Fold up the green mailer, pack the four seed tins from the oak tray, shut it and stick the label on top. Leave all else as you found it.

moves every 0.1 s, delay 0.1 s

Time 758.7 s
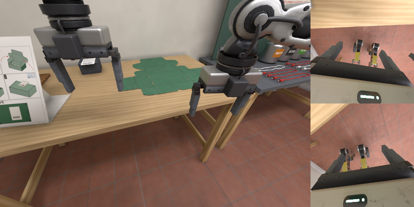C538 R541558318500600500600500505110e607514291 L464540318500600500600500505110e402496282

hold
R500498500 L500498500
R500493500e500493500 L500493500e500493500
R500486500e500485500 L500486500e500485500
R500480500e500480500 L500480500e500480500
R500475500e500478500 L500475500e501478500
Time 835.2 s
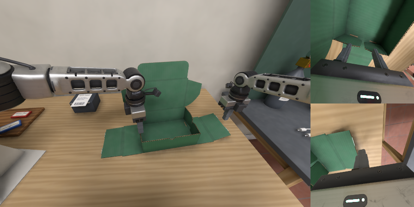C538 R588608362499600500598501518000e607535296 L483598341501600503526502404062e421529306

R500503503
hold
hold
R496517502
R493530502
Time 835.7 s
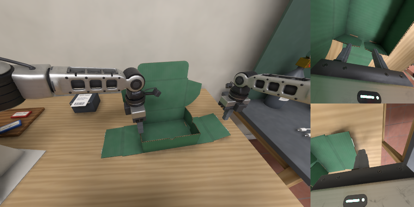C538 R587611363499600500598501518000e606536296 L483598341501600503526502404062e421529306

R487521501
R482500499
R477483498502500500500e503488498
R468475496505499502500e507483495
R461473495508499503500
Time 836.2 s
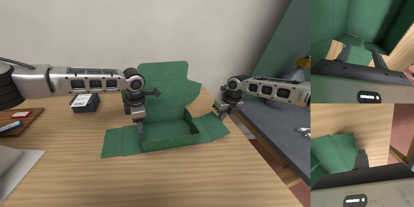C538 R579608362500600505598499518000e607534296 L483598341500600502526502404062e421529306

R458474494509499503500
R460474494510500503500
R462468495511500503500
R460469494512500503500
R456473494512500503500e498488501
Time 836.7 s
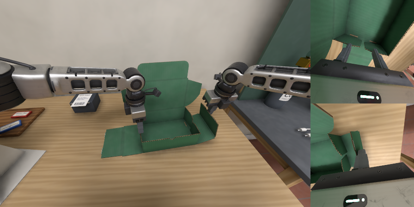C538 R558591357495597525598500519000e610528293 L483598341500600503526502404062e421529306

R455481494508500502500e488488510
R457488495503500501530
R464497496
R473504497500500500500
R485506499
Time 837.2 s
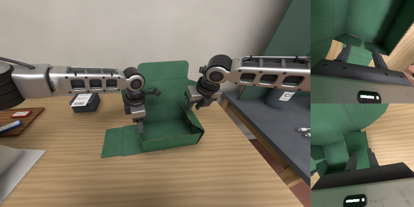C538 R538585353494594533598500518030e602524299 L483598341501600503526502404062e421529305

hold
hold
hold
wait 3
R501511502500500500540
R502521502500500500540
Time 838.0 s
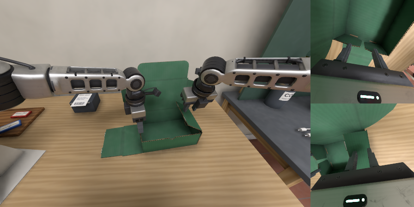C538 R536585353494594533598500518030e602524300 L483598341501600503526502404062e421529305

R502526502499499500540
R499527502499499500515
R497528502500500498500e493507506
R495528501500501497481
R498527502500501496500
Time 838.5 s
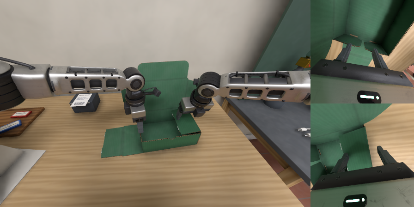C538 R536599353495594534598499518086e599529302 L483597341500600503526502404062e421529306

R504526502500501495473
R508521503501500496500
R509519503500500497490
R510516504500501497486
R509515503500501497485
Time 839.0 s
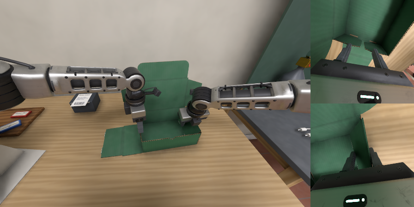C538 R539609354501594535598493517037e598534303 L483597341501600503526502404062e421529306

R508513503
R505512503499500498486
R505511503
R500511502
R500512502500501498500
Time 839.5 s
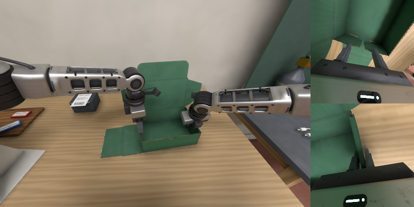C538 R542613355502594535598492518016e599536303 L483597341500600502526502404062e421529306

R500513501
R500515501
R500517501
R499519501
R499520501
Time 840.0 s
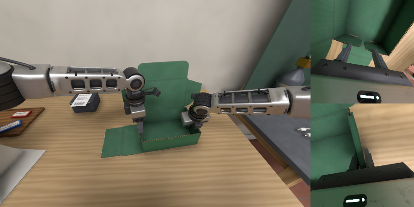C538 R542614355502594535598491517016e598536303 L483598341501600503526502404062e421529306

R499520501
hold
hold
R499516502501499500484 L497510500497491501500
R498515502501499501500 L495499499497481500500
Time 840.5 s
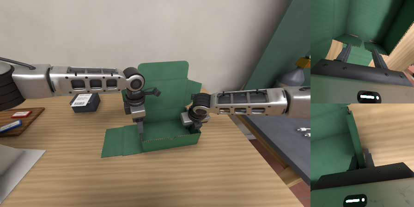C538 R542615355502594534598492516014e598537303 L483597341500600502531502405063e421529306

R498514502501498502500e500503500 L491490498497474499500e490491496
R498514502501498502500 L484483499498470498505e484487493
R501514501501499501500 L475488497498468498500e476490489
R501514501501499502500 L468497495498469499500
L463503494499469499500
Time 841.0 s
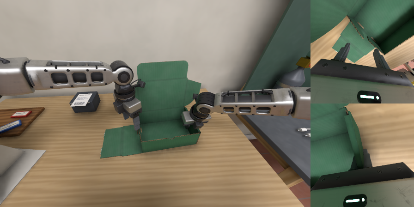C538 R541615354493595532598501518009e601536301 L472592338503600499576498435070e411525300

L463506494499469499500
L465512495498469498500
L469518496498469499500
L473525496499469499500e482508486
R501514501 L477529497499470499500
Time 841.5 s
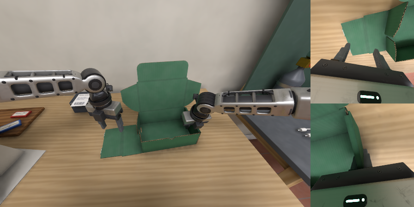C538 R541615354494595532598500518009e601536301 L454599334506600500599494489070e396528291

L482528498499475499500
L488524499499480499500
L494514500500489500500
L498505501500497500500
hold
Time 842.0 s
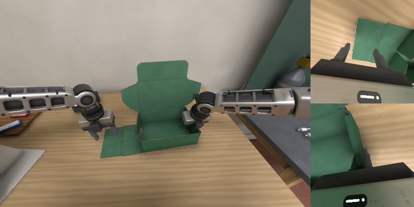C538 R541615354494595532598500518009e601536301 L448608333507600501598493518070e393532287

L500501502
L500503502
L501514501
L503524501
L503522501
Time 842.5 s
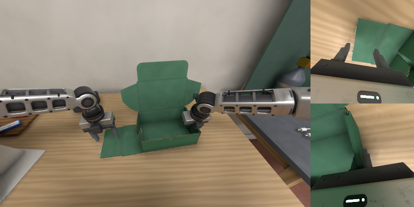C538 R541615354494595532598500518009e601536301 L448612333507600501598493518070e393533288

L503513502
L505506502
L508503502
L511503503
L511502503e507499506
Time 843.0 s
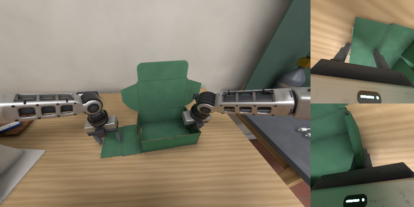C538 R541615354494595532598500518009e601536301 L451617334506600501598494518071e396536291

L508500502
L507497502
L508492502
L508488502
L510485503
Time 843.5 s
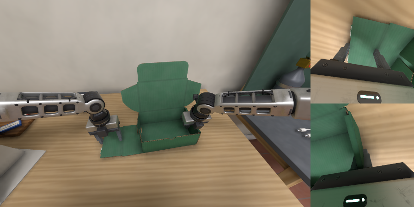C538 R541615354494595532598500518009e601537301 L451615334505600501598495519072e397536291

L512483503
L516481503500501498500
L519480504
L523481504
L522485505500500497460
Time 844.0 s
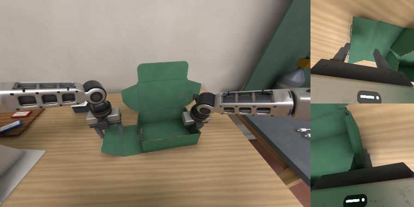C538 R541615354494595532598500518009e601537301 L456604335504600501598496519072e399531293

L503494504500501499460e499494499
L482503504500501500460e489497491
L468510504499501501468e484503487
L463508504499500502500e483503485
L462505499500500502500e481501482
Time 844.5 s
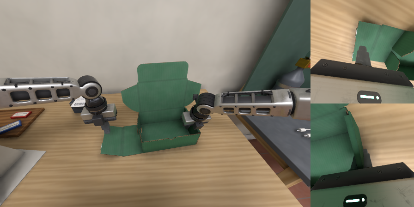C538 R541616354494595532598500518009e601537301 L445603336501600500598500518000e394529289

L466508497e482502482
L479517498
L493526500
L502530501
L507527503
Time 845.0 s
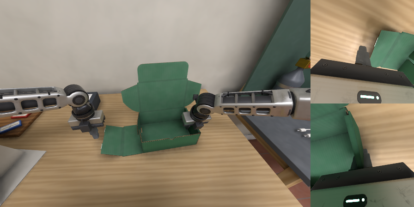C538 R541616354494595532598500518009e601537301 L436613334500600500598500518000e390534285

L514513504
L519498504
L523483505503500501500
L526473506506500501500e509485508
R499514500 L533469507508500501500e512482510
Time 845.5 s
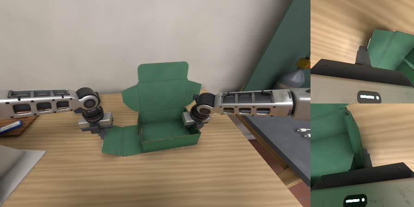C538 R541616355494595532598500518009e601537301 L446610337499600504598501518000e395532290

L535470506510500501500e513484510
L535469506511500502500e516484511
L537467507511500502500e520482513
L542469508512501502500e525482515
L545473509512501502500e532484517
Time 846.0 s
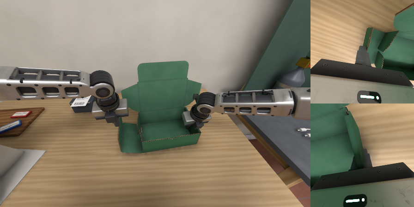C538 R541616354494595532598500519009e601537301 L465592340495597525598501518000e405522296

L545480509508500501500e535488517
L543487509504500500530
L535497507
L527504506
L515505504
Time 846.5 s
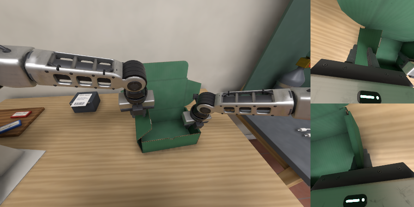C538 R541615354494595532598500519009e601537301 L486586344493594533598500518030e422519304

hold
hold
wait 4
L501501501
hold
hold
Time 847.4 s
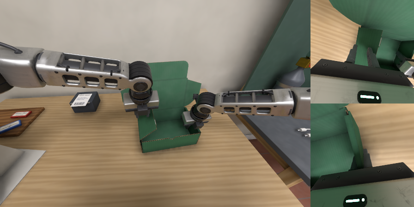C538 R541615354494595532598500519009e601537301 L487586344494594533598500518030e423520305

hold
L499511501500500500540
L498520501500500500540
L498526501499500500540
L500527501499500501526e504512503
L503528502e509511504
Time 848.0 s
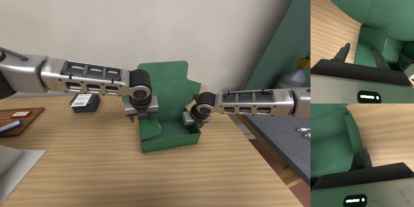C538 R541615354494595532598500519009e601537301 L486593344494594533598500518083e423524306

L505528502500499503481e514511505
L501527501499499504500
L496524500499499505469
L492521500499500504500
L491518500499500503487
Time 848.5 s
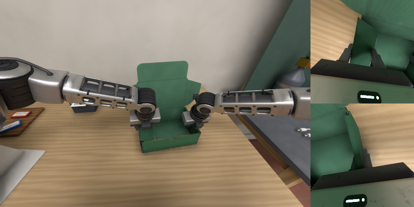C538 R541615354494595532598500519009e601537301 L486607343487594532598506520050e428530307

L490516500499499503500
L490514499499499503488
L491513500
L492511501499500502487
L494510501
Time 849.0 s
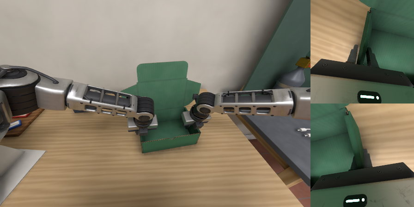C538 R541615354494594532598500519009e600537301 L483613343485594532598509520018e427533307

L497511501
L497512501
L497513501
L497515501
L497517501
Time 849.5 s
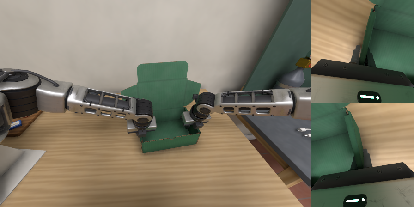C538 R541615355494594532598500519009e600537301 L482615343485594531598509520015e427535308

L498517502
L498516502
hold
hold
R501506499501501501525 L500506503502502496518e495498499
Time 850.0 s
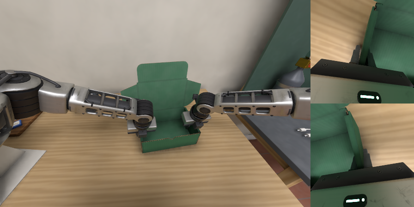C538 R541615355494594532598500519009e600537302 L482616343485594530597509520015e428535308

R501496498 L503495503503503491500e484493497
R502480496502502500500 L502480500503503493500
R502463493 L502465495
R503451489502502499500 L499453489501502499500
R504447484500503498500e511474489 L493449487501503499500e481470490
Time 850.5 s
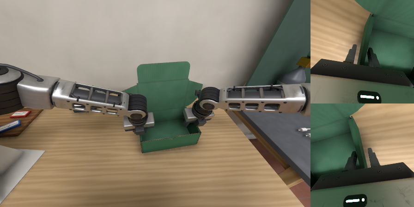C538 R542604351494594533599500517034e605531297 L483605341495594533598499517033e420527304

R505446479500503498500e511473487 L483450484500503499500e472470484
R506447474500503499500e513476483 L476453481500503499500e466474479
R508448471500503499500e513479482 L471456479500503499500e463478474
R508449470499503498500e511480482 L468458479500502499500e463482471
R508450469499503498500e509480483 L468459479499502499500e464485467
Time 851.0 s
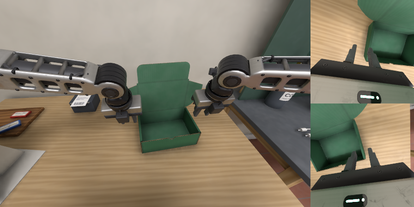C538 R545578340498594534599497512034e611520290 L474581332499594534599497512033e406516295

R508450469499503498500 L468459479499502499500e466488465
R509449470500503498500 L468458479499502499500e467491463
R508451470500503498500 L467458479500503499500e470494461
R507458474499503498500 L467458479500503499500
R505468480 L469460480499502499500
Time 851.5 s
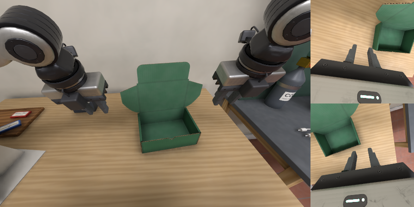C538 R550549322504594534600494506034e615509279 L455556319503594534600494507033e385510271

R503482489 L474466483499502499500
L479473487
L488485493
hold
hold
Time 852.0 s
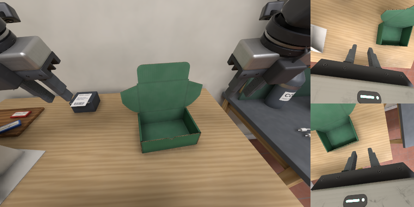C538 R551542318505594533600493505034e615507278 L444542312505594534600493505033e380511262

hold
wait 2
R500499499 L500500499
L500499499
R500499499
hold
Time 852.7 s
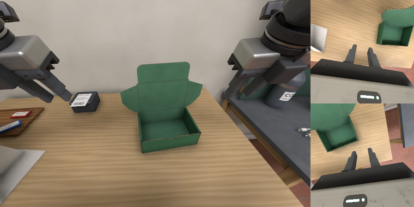C538 R551542318505594533600493505034e615507278 L444541312505594533600493505033e380510262

L500500500
hold
R500499500 L500499500
R500493500e500492500 L500493500e499492498
R500484500e500483500 L500484500e499483498
R500478500e500478500 L500478500e500478499
R500477500e499478500 L500477500e500479500
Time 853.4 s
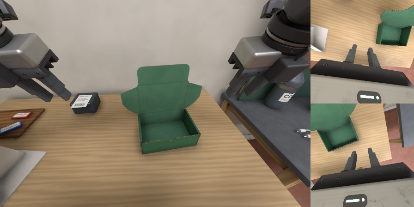C538 R551541317505594533600493505034e615505278 L444541312505594533600493505033e380509261

R500478500e499479500 L500478500e500480500
R500484500e500482501 L500484500e499482499
R500492500e501489501 L500492500e499489499
R500499500 L500499500
hold
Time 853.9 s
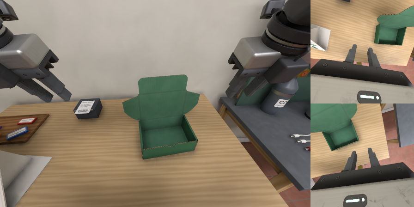C538 R551542318505594533600493505034e615507278 L444542312505594533600493505033e380510261

hold
hold
hold
B500500503
B499500508
B498500514
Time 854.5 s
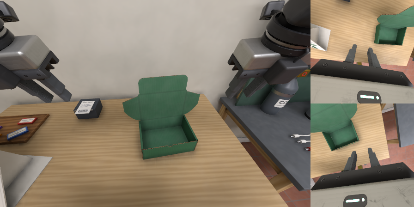C538 R551542317505594533600493505034e615507278 L444542312505594533600493505033e380510261

B497500521
R499500500 B496500528
B495500533
L499500499 B495500539
B494500545
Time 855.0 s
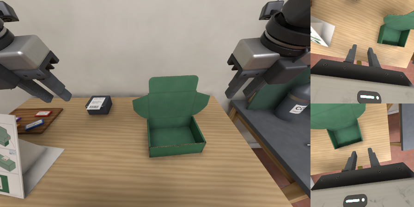C538 R551542318505594533600493505034e614507280 L444542312505594533600493505033e379510259

B493499550
B492499554
R500500500 B492500559
B492500564
L499500500 B491499568
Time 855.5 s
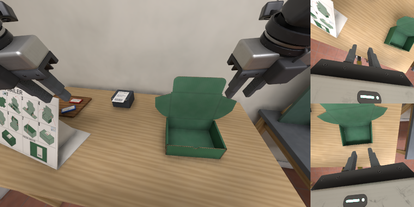C538 R551542318505594533600493505034e615507278 L444542312505594533600493505033e380510261

B490499572
B489499575
R499499500 B489499578
B489499580
B489500582
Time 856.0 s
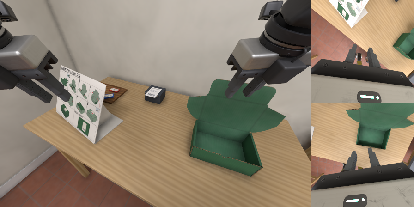C538 R551542318505594533600493505034e613507281 L444542312505594533600493505033e379510256

B489500583
B489499584
B489499585
B488499585
B488499584
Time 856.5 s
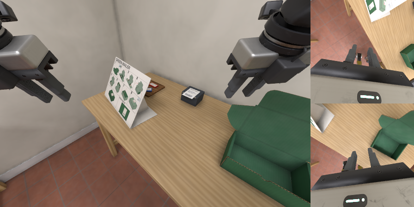C538 R551542318505594533600493505034e613507281 L444541312505594533600493505033e379510256

B489499583
B489499581
B489499580
B489499577
B490499575
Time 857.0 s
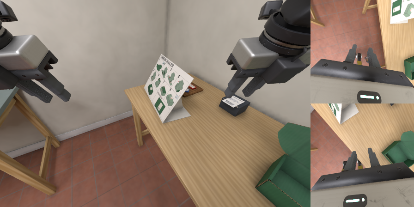C538 R551542318505594533600493505034e613507281 L444542312505594533600493505033e379510257

B491500571
B491500568
B491500563
B492499559
R501500500 B493499554
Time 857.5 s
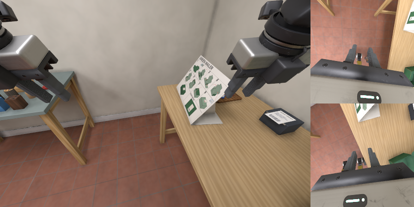C538 R551542318505594533600493505034e614507280 L444542312505594533600493505033e379510258

B493500550
B494500544
R500500499 L500500500 B495500538
B495500532
B496500527
